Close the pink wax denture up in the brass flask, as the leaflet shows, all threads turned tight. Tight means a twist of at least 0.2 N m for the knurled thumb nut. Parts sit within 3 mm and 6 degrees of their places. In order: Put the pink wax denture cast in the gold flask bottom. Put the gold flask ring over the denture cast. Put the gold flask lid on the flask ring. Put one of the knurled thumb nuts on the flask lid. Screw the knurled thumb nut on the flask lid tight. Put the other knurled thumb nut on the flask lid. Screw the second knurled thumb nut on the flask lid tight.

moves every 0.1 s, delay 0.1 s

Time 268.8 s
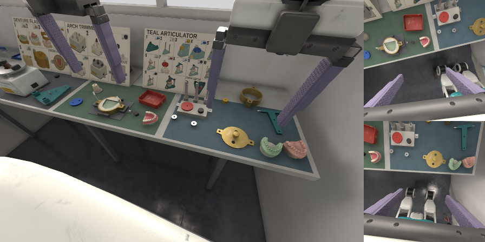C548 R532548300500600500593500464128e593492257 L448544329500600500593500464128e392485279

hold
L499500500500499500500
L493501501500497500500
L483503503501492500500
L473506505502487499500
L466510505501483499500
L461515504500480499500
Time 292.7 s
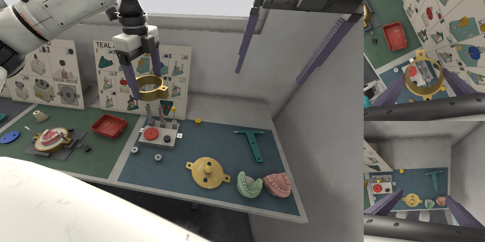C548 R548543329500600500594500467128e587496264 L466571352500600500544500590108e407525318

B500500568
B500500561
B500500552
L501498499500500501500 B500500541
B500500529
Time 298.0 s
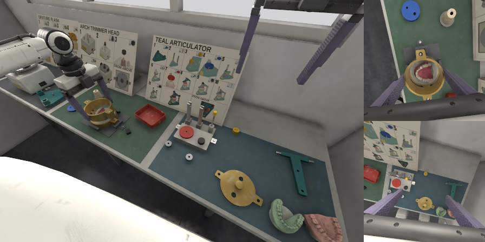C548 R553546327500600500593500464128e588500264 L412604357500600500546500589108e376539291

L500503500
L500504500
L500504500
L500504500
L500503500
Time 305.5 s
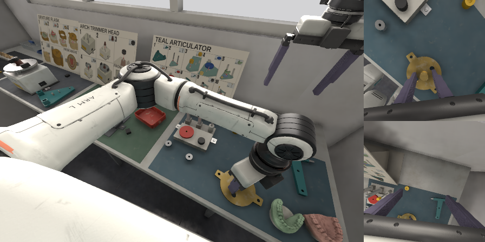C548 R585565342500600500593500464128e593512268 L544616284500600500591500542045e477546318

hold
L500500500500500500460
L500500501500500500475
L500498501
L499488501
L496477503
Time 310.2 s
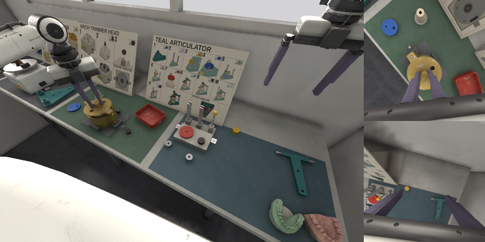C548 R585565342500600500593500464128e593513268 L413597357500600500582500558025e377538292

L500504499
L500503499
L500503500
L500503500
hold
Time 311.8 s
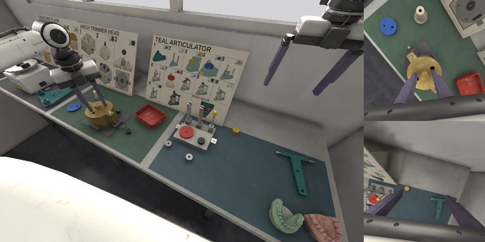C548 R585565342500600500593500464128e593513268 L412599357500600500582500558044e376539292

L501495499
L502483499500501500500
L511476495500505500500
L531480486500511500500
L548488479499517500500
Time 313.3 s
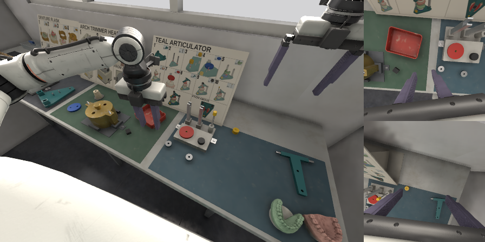C548 R585565342500600500593500464128e593513268 L475599329499600500595501470044e400542315

L533524486500513499500e526509512
L519521492500508499500
L507511497500504499500
L501503499
hold
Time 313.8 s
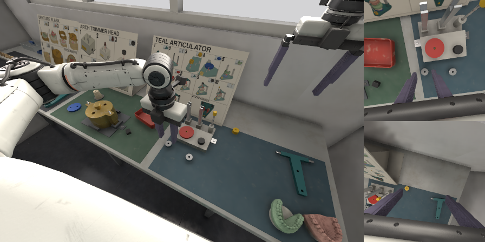C548 R585565342500600500593500464128e593513268 L487608323500600500588500453044e412547321

hold
L500506500
L500513499
L500517499
L500517499
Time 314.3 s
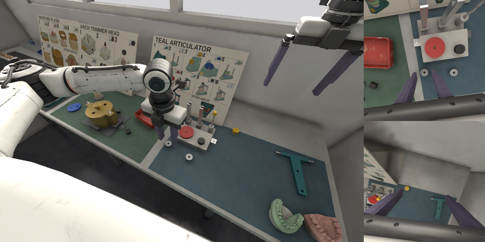C548 R585565342500600500593500464128e593513268 L487612323500600500588500453044e412548321

L500515500
L500512500
hold
hold
hold
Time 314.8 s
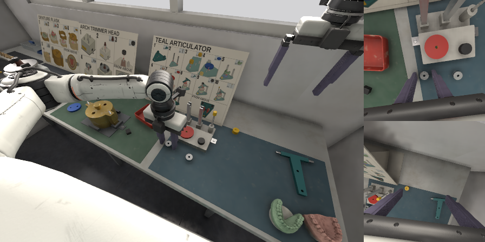C548 R585565342500600500593500464128e593513268 L487618323500600500588500453044e412552320

L500500500
L500500500499500500460
L500500500499500500460
L500500500500500500460
hold
hold
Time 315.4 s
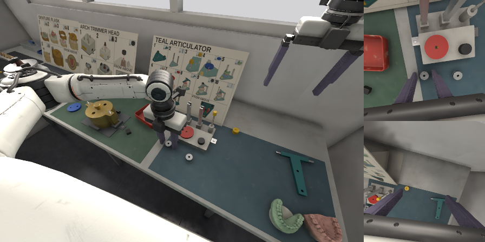C548 R585565342500600500593500464128e593513268 L487618323500600500589500453038e412552320

L500500500500500500473
L500498500500499500500
L497485501500493500500
L492470502500484500500
L479461506500470500500
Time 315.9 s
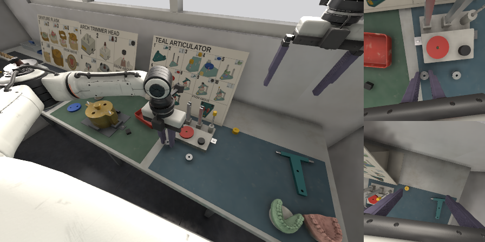C548 R585565342500600500593500464128e593513268 L486613323500600500592500460026e411551320

L467458510500458501500
L460461514499452501500e470479485
L459467517499449500500
L459472520500448500500
L458476521500449501500
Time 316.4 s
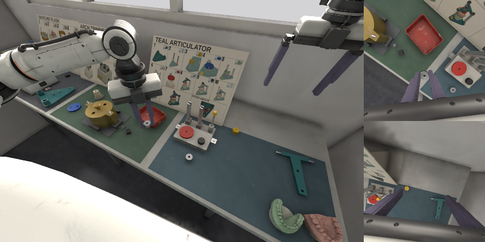C548 R585565342500600500593500464128e593513268 L467593330501600500591499542026e397541313

L457480522499449501500
L455485523500449501500
L452490524500449501500
L451496524500450500500
L452507523500453500500
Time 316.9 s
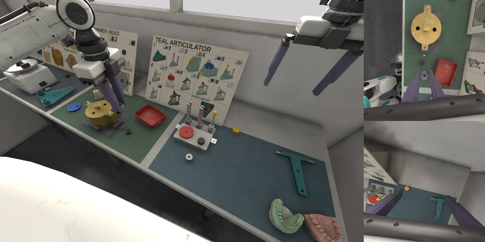C548 R585565342500600500593500464128e593513268 L443584343500600499517501599026e385538303

L456517520501458501500
L471522513501471502500
L488521506501485501500
L497514501501494500500
hold
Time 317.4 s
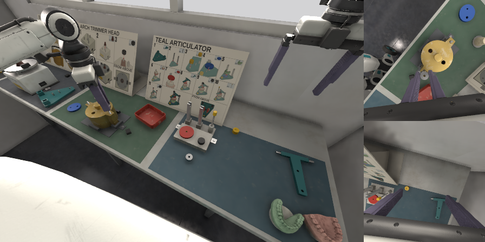C548 R585565342500600500593500464128e593513268 L427593350500600499462501592026e378539295

L500500500500500500500
hold
L501500500500499500500
L500502499500494500500
L499503499500489500500
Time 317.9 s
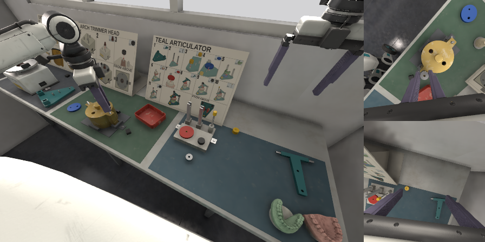C548 R585565342500600500593500464128e593513268 L427594350500600500459500591026e378539294

L500504500500491500500
L500505500
L500506500
L500505500
L500505500
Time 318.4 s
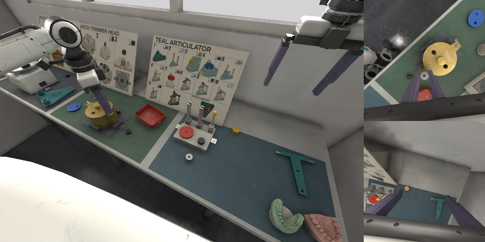C548 R585565342500600500593500464128e593513268 L427597350500600500450500587026e378539294

L500505500
L500505500
L500504500
L500503500
hold
hold
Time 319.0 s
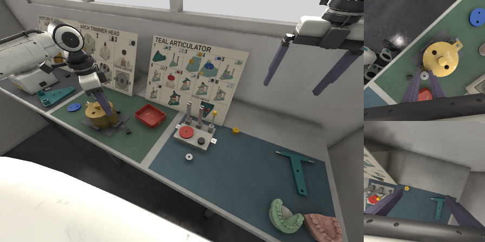C548 R585565342500600500593500464128e593513269 L427599350500600500450500587026e378540294

L500502500500524500500
L500502500500549500500e499498501
L500502500500559500500
L500502500500559500500
L500502500500559500500
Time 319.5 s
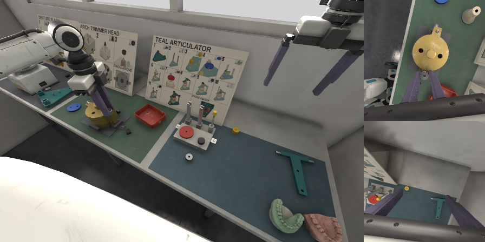C548 R585565342500600500593500464128e593513269 L427599350500600500516500599026e378539294

L500502500500559500500
L500502500500560500500
L500503500500560500500
L500503500500559500500e498497500
L500503500500559500500
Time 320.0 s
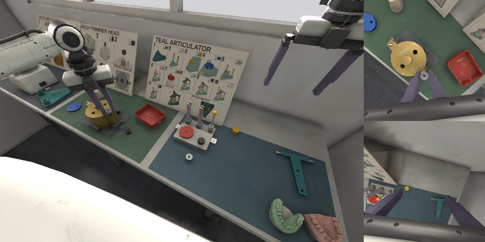C548 R585565342500600500593500464128e593513269 L427599350500600500596500530026e378540294

L499502500500560500500
L499502500500560500500
L499502500500559500500
L499502500500559500500
L499503500500559500500
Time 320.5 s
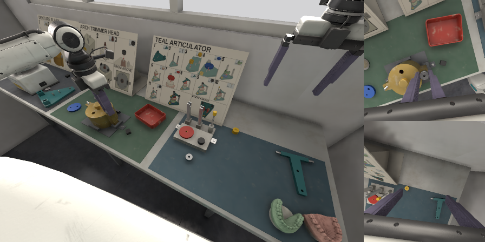C548 R585565342500600500593500464128e593513269 L427599350500600500569500428026e378539294

L499503500500559500500
L499502500500560500500
L499502500500560500500
L499502500500559500500e500498501
L499502500500559500500
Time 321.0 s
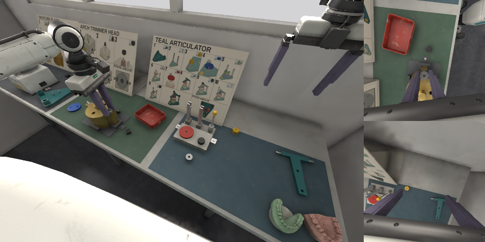C548 R585565342500600500593500464128e593513268 L427599350500600500466500406026e377540294

L499502500500559500500
L499502500500559500500
L499502500500559500500
L499502500500559500500
L499502500500560500500
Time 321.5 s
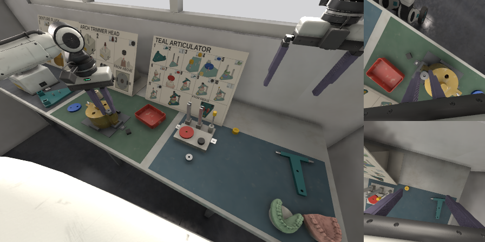C548 R585565342500600500593500464128e593513268 L427599350500600500401500488026e378540294

L499502500500556500500
L499502500500535500500
hold
hold
hold
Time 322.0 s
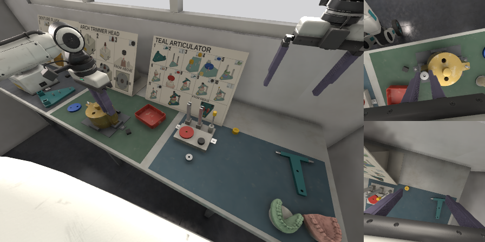C548 R585565342500600500593500464128e593513268 L427599350500600500413500549026e378540294

L500500500
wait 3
L500500500500500500510
L500500500500500500508
hold
hold
L500501500500491500500
L500501500500469500500
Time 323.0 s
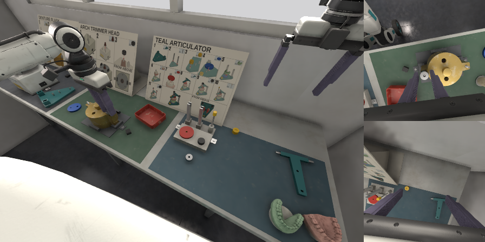C548 R585565342500600500593500464128e593513268 L427599350500600500413500549034e378540294

L500501500500450500500
L500501500500442500500
L500500500500441500500
L500499500500441501500
L500499500500441501500
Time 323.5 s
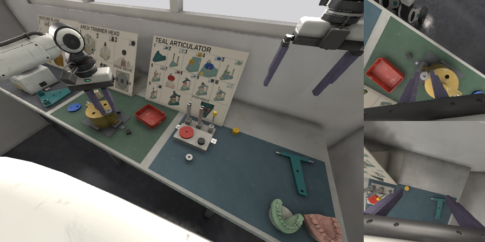C548 R585565342500600500593500464128e593513268 L427600350500600500406500466034e378541294

L500500500500442500500
L500500500500442500500
L500500500500441500500e500498501
L501500500500441500500
L501499500500441500500
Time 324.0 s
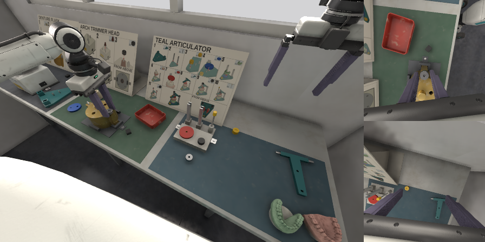C548 R585565342500600500593500464128e593513268 L427599350500600500488500401034e378541294

L500499500500442500500
L500500500500442500500
L500500500500441500500
L500500500500441500500
L500500500500442500500e500498501
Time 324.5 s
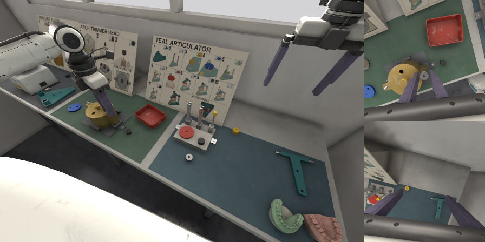C548 R585565342500600500593500464128e593513268 L427599350500600500584500445034e378541294

L500500500499442500500
L500499500500441500500
L500500500500441500500
L500500500500441500500
L500500500500441500500
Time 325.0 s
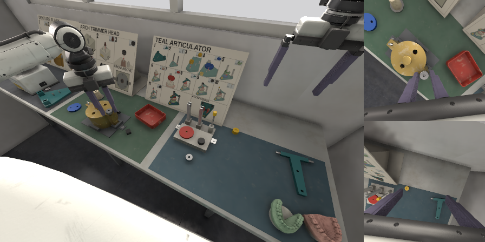C548 R585565342500600500593500464128e593513268 L427599350500600500586500550034e378541294

L500500500500442500500
L500500500500442500500e498497499
L500500500500441500500
L500500500500441500500
L500501500500451500500
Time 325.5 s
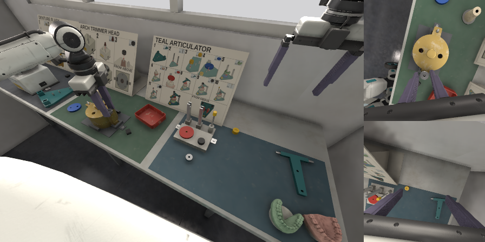C548 R585565342500600500593500464128e593513268 L427599350500600500494500600034e378540294

L500500500500473500500
hold
hold
L500500500500501500467
hold
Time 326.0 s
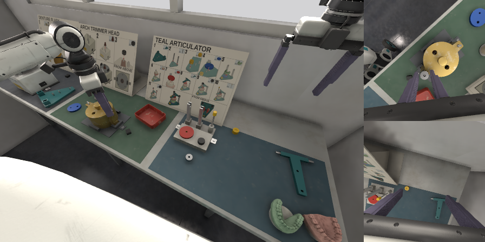C548 R585565342500600500593500464128e593513268 L427599350500600499450501587034e378541294

hold
hold
hold
hold
L500500500500501500500
L500500500500519500500
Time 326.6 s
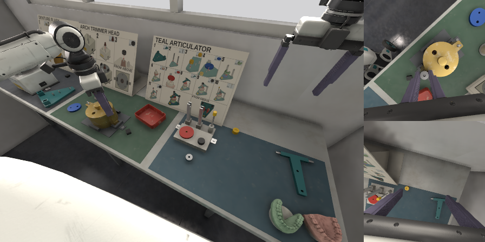C548 R585565342500600500593500464128e593513268 L427599350500600499450501587026e378541294

L500500500500543500500
L500500500500556500500
L500500500500559500500
L500500500500559500500
L500500500500559499500
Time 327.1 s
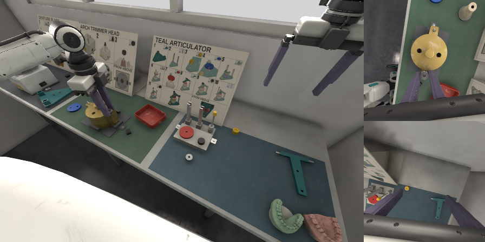C548 R585565342500600500593500464128e593513268 L427599350500600499524501597026e378541294

L500500500500559499500e498496499
L500500500500558500500
L500500500500558500500
L500500500500559499500
L500500500500559499500
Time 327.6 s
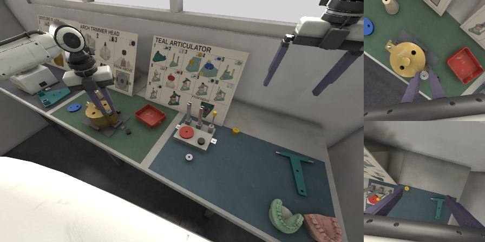C548 R585565342500600500593500464128e593513268 L427599350500600499597500523026e378540294

L500500500500559500500
L500500500500559500500
L500500500500559499500
L500500500500558500500
L501500500500558500500
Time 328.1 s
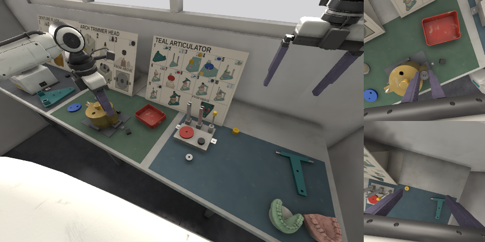C548 R585565342500600500593500464128e593513268 L427599350500600500563500423026e378541294

L501500500500559500500
L501500500500559499500e499497500
L500500500500559499500
L500500500500559500500
L500500500500559500500
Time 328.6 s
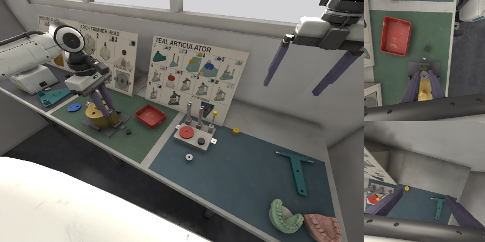C548 R585565342500600500593500464128e593513268 L427599350500600500459500409025e378541294

L501500500500559500500
L501500500500559500500
L500500500500559499500
L500500500500559499500
L500500500500557500500
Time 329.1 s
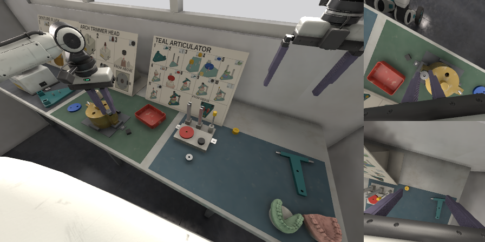C548 R585565342500600500593500464128e593513268 L427599350500600500400500496025e378541294

L500500500500539500500
hold
L500500500500503500500
hold
hold
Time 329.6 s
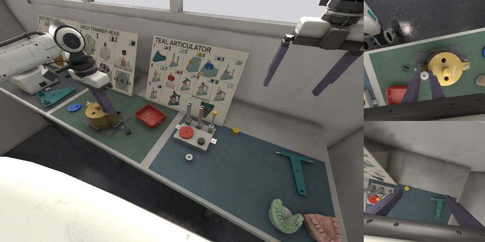C548 R585565342500600500593500464128e593513268 L427599350500600500414500550025e378541294

L500500500500500500510
L500500500500500500508
hold
hold
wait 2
L500500500500498500500
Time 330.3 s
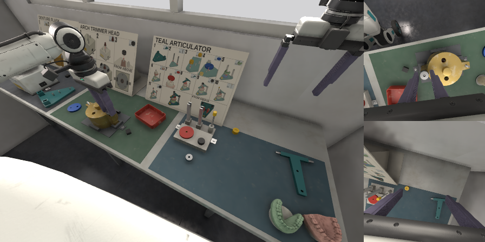C548 R585565342500600500593500464128e593513268 L427599350500600500414500551033e378541294

L500500500500480500500e499497500
L500500500500457500500
L500500500500444500500
L500500500500441500500
L500500500500441500500
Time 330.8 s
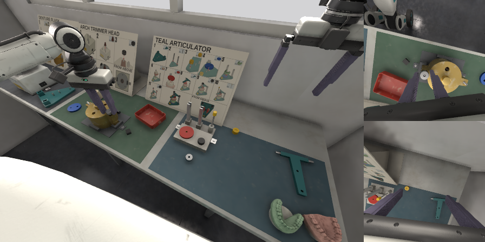C548 R585565342500600500593500464128e593513268 L427599350500600500400500499033e378541294

L500500500500441500500
L500500500500441500500
L500500500500442500500
L500500500500442500500e500497501
L500500500500441500500
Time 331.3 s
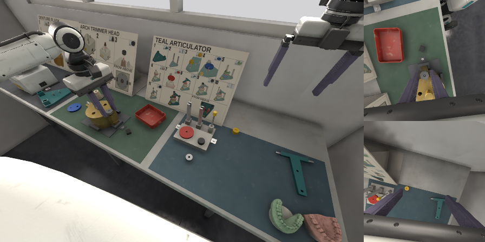C548 R585565342500600500593500464128e593513268 L427599350500600500456500410033e378541294

L500500500500441500500
L500501499499441500500
L500500500499441500500
L500500500500442500500
L500500500500442501500
